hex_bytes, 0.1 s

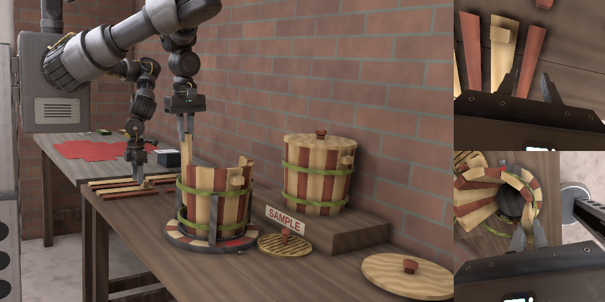R -106 216 1254, 6 100 4, -85 7 -52, 16. L -320 461 1651, 6 100 3, 52 0 -85, 46. Base. Camera 1311, 1 20 98, 100 -6 0

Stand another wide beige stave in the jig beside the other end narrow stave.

80480F899800800800FF07C380185E800800800954800800800
